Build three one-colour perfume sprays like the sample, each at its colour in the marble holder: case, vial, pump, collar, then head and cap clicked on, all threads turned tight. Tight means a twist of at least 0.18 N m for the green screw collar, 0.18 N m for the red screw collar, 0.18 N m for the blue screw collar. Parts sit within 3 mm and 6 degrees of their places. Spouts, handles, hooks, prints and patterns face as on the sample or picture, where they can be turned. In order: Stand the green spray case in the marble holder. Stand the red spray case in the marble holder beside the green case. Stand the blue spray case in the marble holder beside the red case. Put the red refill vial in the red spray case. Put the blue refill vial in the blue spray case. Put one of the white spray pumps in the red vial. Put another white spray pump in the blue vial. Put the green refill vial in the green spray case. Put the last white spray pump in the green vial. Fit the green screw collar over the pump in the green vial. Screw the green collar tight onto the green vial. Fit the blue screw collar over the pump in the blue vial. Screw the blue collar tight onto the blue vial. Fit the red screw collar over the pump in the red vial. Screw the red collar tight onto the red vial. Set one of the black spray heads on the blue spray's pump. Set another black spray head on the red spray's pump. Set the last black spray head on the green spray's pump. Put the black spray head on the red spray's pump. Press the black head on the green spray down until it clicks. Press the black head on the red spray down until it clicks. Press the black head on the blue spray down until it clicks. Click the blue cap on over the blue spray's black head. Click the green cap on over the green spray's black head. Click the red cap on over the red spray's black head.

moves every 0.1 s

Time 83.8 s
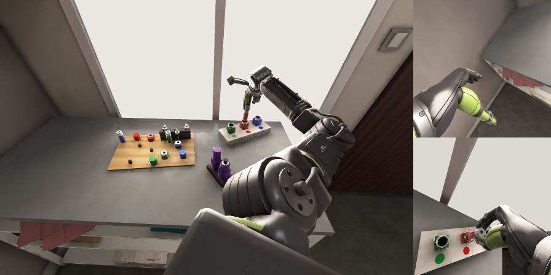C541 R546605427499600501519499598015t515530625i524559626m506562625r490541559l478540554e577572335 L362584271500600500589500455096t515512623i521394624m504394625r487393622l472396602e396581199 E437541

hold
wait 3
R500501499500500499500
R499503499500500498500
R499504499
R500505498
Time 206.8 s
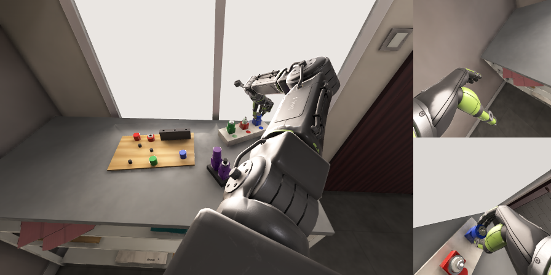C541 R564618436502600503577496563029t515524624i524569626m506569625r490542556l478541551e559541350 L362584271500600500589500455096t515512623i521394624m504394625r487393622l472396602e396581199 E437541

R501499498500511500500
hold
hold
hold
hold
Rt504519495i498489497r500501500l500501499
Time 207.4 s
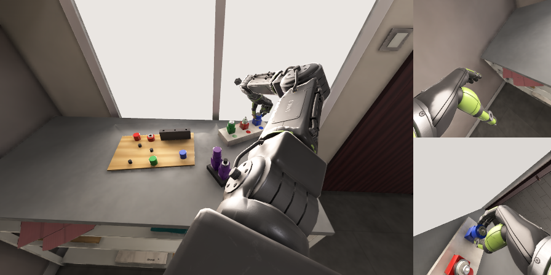C541 R565618435503600502587496549029t515524624i524569626m506569625r490542556l478541551e558543351 L362584271500600500589500455096t515512623i521394624m504394625r487393622l472396602e396581198 E437541

hold
hold
R500498499500499500500t502510498i499495499m500495499
R500497499500498500500t499500500i501500500m500501500r500499500l500499501
R500497499500498500500t499498500i500502500m500502500
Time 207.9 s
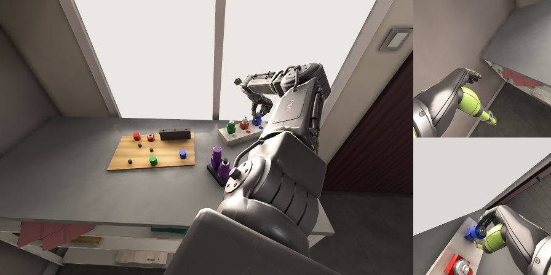C541 R565618435503600502586497551032t515523624i525570626m506570626r490542556l478542551e558543351 L362584271500600500589500455096t515512623i521394624m504394625r487393622l472396602e396581199 E437541

R500498499500495500500t499496500i500504500m500504500
R501498498500479500500t500494500i499508500m500506500r500499502l501500501
R502498497500464501500i500506500m500506500r500500504l501499504
R502498496500460501500t501497500m500503500r500499504l501499503
R501499497500462501500r500499506l501498506
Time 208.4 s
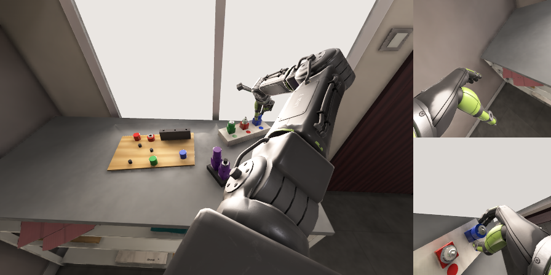C541 R565618435502600503549497587045t515517624i524577626m506577626r490541560l478540555e563534346 L362584271500600500589500455096t515512623i521394624m504394625r487393622l472396602e396581199 E437541

R500499499500465501500i500499500
R500498500500470500500r500500505l500499504
R501498499501473500500r500500502l500500502
R501498499501474500500r500500502
R501498499500474499500
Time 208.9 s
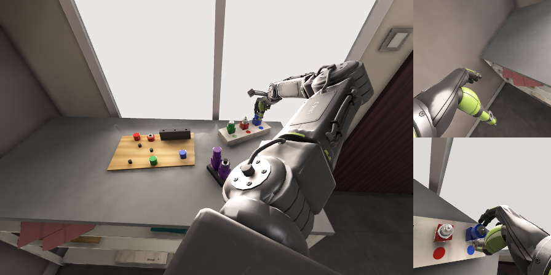C541 R565618436499600504497496600044t515517624i524576626m506576626r490540566l478539559e572539341 L362584271500600500589500455096t515512623i521394624m504394625r487393622l472396602e396581199 E437541

R500498499500472499500
R499499499500471500500
R498499499500472500500
R498498499500472500500
R500498499500472500500
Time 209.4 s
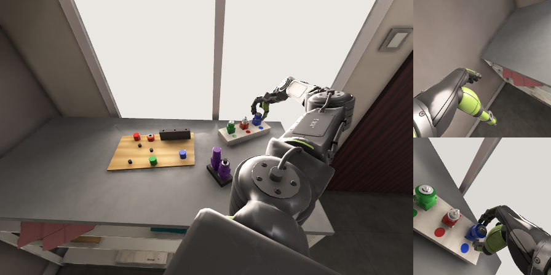C541 R565618435497600502447497585044t515517624i524576626m506576626r490540566l479539559e573555341 L362584271500600500589500455096t515512623i521394624m504394625r487393622l472396602e396581199 E437541

R500497499500477500500
R499496499501488499500
hold
hold
hold
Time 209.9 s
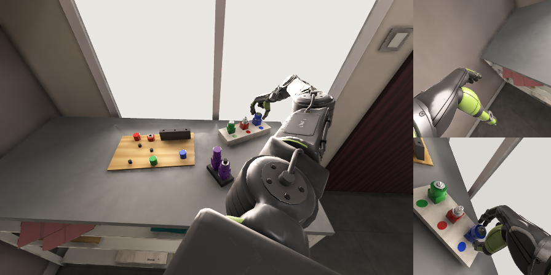C541 R565618436498600503434496575044t515517624i524576626m506576626r490540566l479539559e567558346 L362584271500600500589500455096t515512623i521394624m504394625r487393622l472396602e396581199 E437541

hold
hold
hold
hold
R500498497
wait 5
R499498498
hold
hold
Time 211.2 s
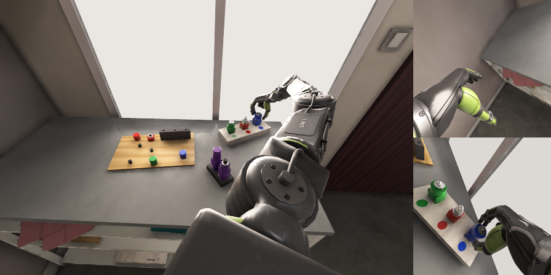C541 R565618435498600503434496575044t515517624i524576626m506576626r490540566l479539559e567558346 L362584271500600500589500455096t515512623i521394624m504394625r487393622l472396602e396581199 E437541

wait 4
R499498498500501500500t500505500i500494500m500494500
R499498498500502500500
R499498497500502500500i500494500
R499499498500502500500t500504500i500494500m500494500
R499499498500502500500i500494500m500494500
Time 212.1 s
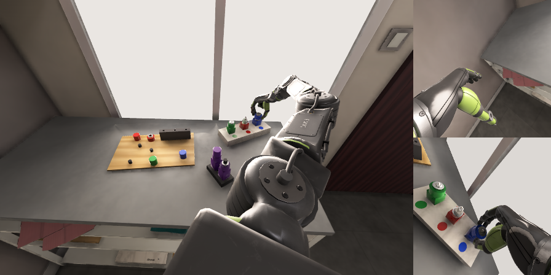C541 R565618435498600502437497577033t515521624i524569626m506570626r490540566l479539559e568558345 L362584271500600500589500455096t515512623i521394624m504394625r487393622l472396602e396581199 E437541

R500498498500503501500t500499500i499498500m500499500
R500498498500504500500t501508499i499496499m500498499r500500499l500500499
R500499498500505500500t501516496i499494497m500495497r500500497l501500497
R500499498500510500500t502522494i499491497m500491496
R500499498500516500500t501514497i499494498m500494498r500500497
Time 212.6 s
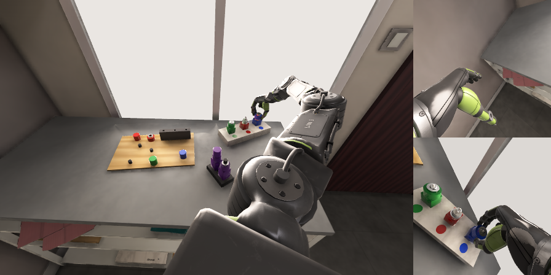C541 R565618435498600502445497584030t515523624i524567625m506569625r490540564l479539557e572556342 L362584271500600500589500455096t515512623i521394624m504394625r487393622l472396602e396581199 E437541

R500498498501522500500t502512498r500500497l501501497
R500498498501527500500i499493499
R500498497500528500500r500500497
R500499498500528500500r500500497l500500498
R500499498500527500500
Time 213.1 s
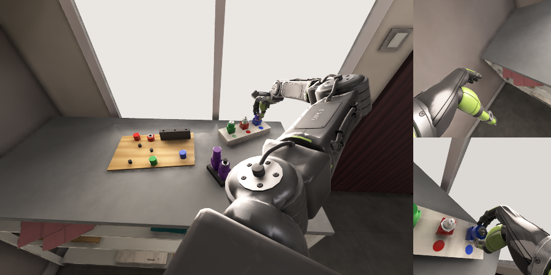C541 R565618435500600503490497599030t515523624i525568626m507569625r490540560l479540554e574543339 L362584271500600500589500455096t515512623i521394624m504394625r487393622l472396602e396581199 E437541

R500499498500526501500r500501497l500500498
R500500498500526501500e476477514
R500500498500527500500
R500500498500531500500r499501499l500501499
R500500498500535500500t502514497i498492498m499492497
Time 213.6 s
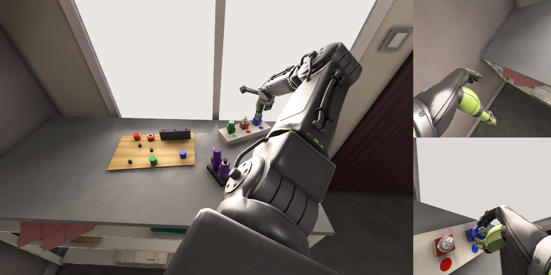C541 R565618435501600503540496591030t515523624i525568626m507569625r490541557l479540552e563531346 L362584271500600500589500455096t515512623i521394624m504394625r487393622l472396602e396581199 E437541

R500499499500540500500t502516496i498491498m499491497r500501499
R499499500501545499500t503518495i498490497m499490496r500502499l500501499
R499499500501538499500
R500499498500519500500
Rt502518495m500491497
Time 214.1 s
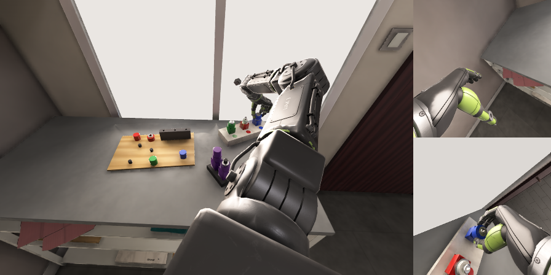C541 R564618435503600502587496549029t516523624i524567625m506568625r490543556l478542551e557541351 L362584271500600500589500455096t515512623i521394624m504394625r487393622l472396602e396581198 E437541

R501498498t501515497i499492498m500493498
Rt501512497i499493498m500494498
hold
hold
hold
R501499499
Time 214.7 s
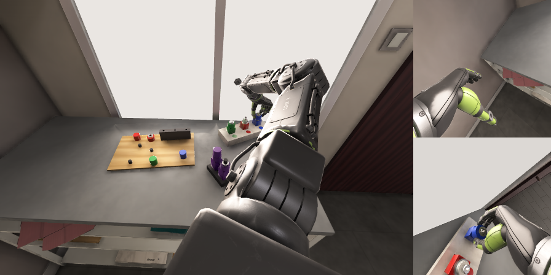C541 R564618435503600502587496549030t516523624i524567625m506568625r490543556l478542551e557541352 L362584271500600500589500455096t515512623i521394624m504394625r487393622l472396602e396581198 E437541

hold
R501499499500501500500
hold
hold
hold
R500498498t500513497
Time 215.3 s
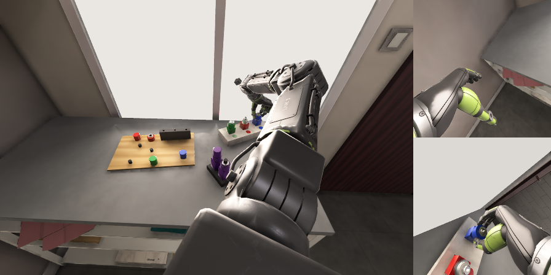C541 R565619436503600502587497549030t516523624i524567625m506568625r490543556l478542551e557541352 L362584271500600500589500455096t515512623i521394624m504394625r487393622l472396602e396581199 E437541

hold
hold
R501498499500499500500t500510498i499495499m500496499
R501498499500498500500t500503500i500498500m500499500
R500497498501497500500t500499500i500501500m500501500
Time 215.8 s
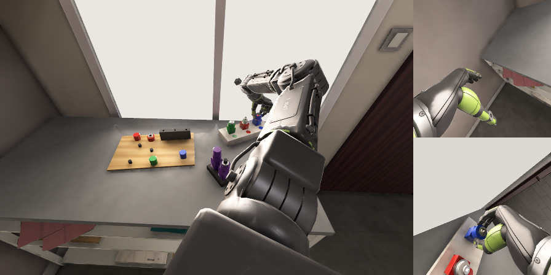C541 R565618435503600502587497550031t515522624i524568625m506569625r490543556l478542551e557541352 L362584271500600500589500455096t515512623i521394624m504394625r487393622l472396602e396581199 E437541

R500497498501494500500t500497500i500503500m500503500
R501498499500480500500t500495500i500505500m500505500
R501499498499465501500t500494500i500508500m500506500r500498503l500499503
R501499497499460501500t500498500i500506500
R501498497500463501500r500498507l501498506
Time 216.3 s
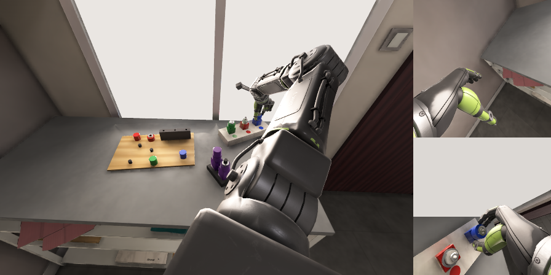C541 R565618436502600502556497583044t515516624i524575625m506575625r490542558l478541553e561532347 L362584271500600500589500455096t515512623i521394624m504394625r487393622l472396602e396581199 E437541

R500498498500467501500r500499504l501499503
R500499499501471500500l500500502
R500499500501474500500m501500500r500500502l500500502
R500498499500476500500
R500498498500475500500r500500502
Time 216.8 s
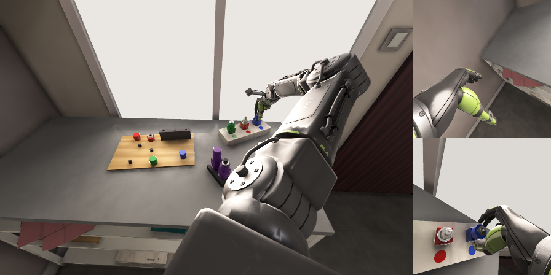C541 R565618436500600503505497600043t515518624i524576625m506576625r490541563l478540557e570537342 L362584271500600500589500455096t515512623i521394624m504394625r487393622l472396602e396581199 E437541

R500498499500474500500r500500502l500500502
R499498499500473500500r500500502
R499499499500473499500
R499499499500472499500l501500501
R499498499500472500500
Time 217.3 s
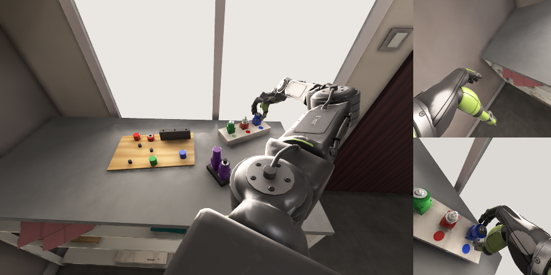C541 R565619435498600502461497592043t515518624i524576625m507576625r490541566l478540559e574553341 L362584271500600500589500455096t515512623i521394624m504394625r487393622l472396602e396581199 E437541

R499498499500473500500
R499497499501482500500
hold
hold
hold
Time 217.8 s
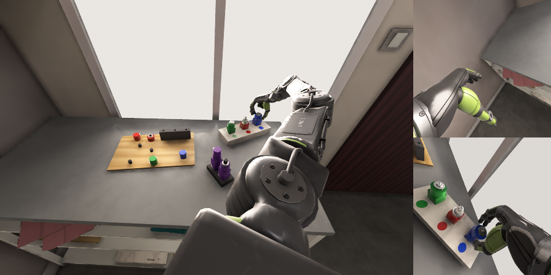C541 R565618435497600503434496575043t515518624i524576625m507576625r490541566l479539560e566558347 L362584271500600500589500455096t515512623i521394624m504394625r487393622l472396602e396581198 E437541

R501498498
hold
R499498498
hold
hold
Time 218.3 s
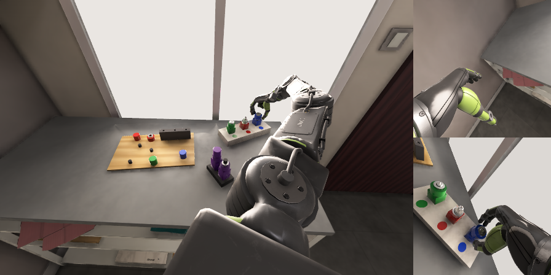C541 R565618436497600502435496575043t515518624i524576625m507576625r490541566l479539560e566558347 L362584271500600500589500455096t515512623i521394624m504394625r487393622l472396602e396581198 E437541

hold
hold
hold
R499498497
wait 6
R500498498500501500500t500505500i500495500m500495500
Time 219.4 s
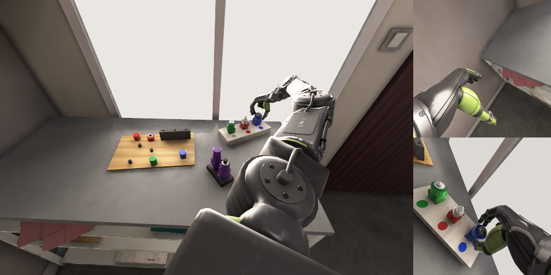C541 R565618435497600503435496576043t515518624i524576625m507576625r490541566l479539560e567558346 L362584271500600500589500455096t515512623i521394624m504394625r487393622l472396602e396581199 E437541

R500498498500502500500
R500499497500502500500i500495500m500495500
R500498497500502500500t500503500i500494500m500495500
R500498498500502500500t500503500i500495500m500495500
R499498498501502500500t500500501i500494500m499500500
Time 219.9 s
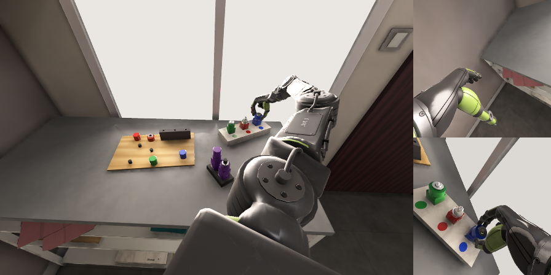C541 R565618435497600502437497578032t515522624i524569626m507570626r490541566l479539560e568557345 L362584271500600500589500455096t515512623i521394624m504394625r487393622l472396602e396581199 E437541

R500499498501504500500t500503499i499498499m500498499
R500499498500505500500t501512498i499496499m500495498r500500498l500500498
R500499498500510500500t502519495i498493498m500491497r500500497
R500499498500516500500t501514497i499494499m499493498l501500497
R500498498500522500500t502514497i499492498m499492498r500500497
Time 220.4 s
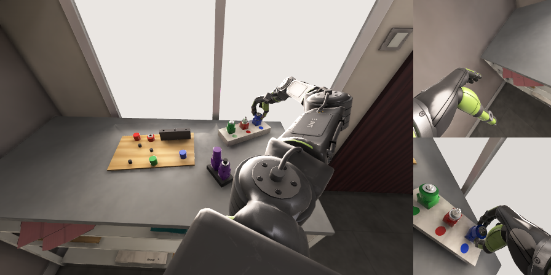C541 R565619435498600503451497587029t515524624i524568626m506569625r490541563l479539558e573554341 L362584271500600500589500455096t515512623i521394624m504394625r487393622l472396602e396581199 E437541

R500498498500526500500r500500497l501501498
R500498498500527500500t502514497i499491498m500491497l500500498
R500499498500527500500t502516496r500500497l500500498
R499499498500526500500m500491497l500500498
R499499498500525500500t502517496i498491498r500501497l500501498e483476509
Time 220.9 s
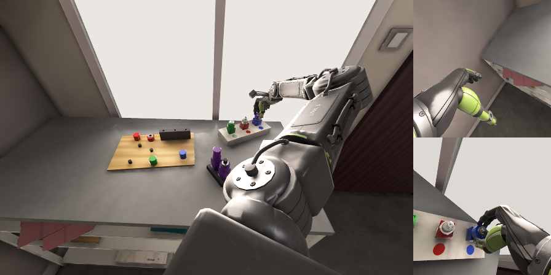C541 R565618435500600503498497600029t515524624i524568625m506569625r490541560l479540554e572539341 L362584271500600500589500455096t515512623i521394624m504394625r487393622l472396602e396581199 E437541

R500499498500525500500l500501498
R500499498500526501500t502518496r500501498l500501498
R500499498500530500500
R500499498500534500500t502518495i499490497m500490496r499501498l500501499
R500499499501537500500t502519495i499489497l500501499
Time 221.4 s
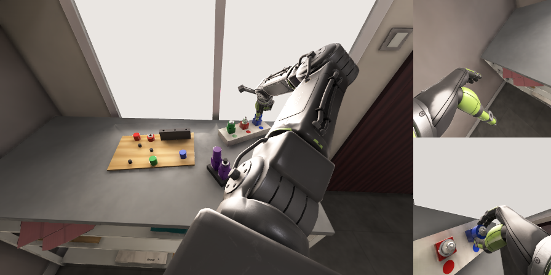C541 R565618435502600503549497587029t515524624i524568626m506569625r490542557l478541552e562532346 L362584271500600500589500455096t515512623i521394624m504394625r487393622l472396602e396581199 E437541

R500499500501543500500r499501499
R499498500501542500500m500490497
R500498499500526500500
hold
hold
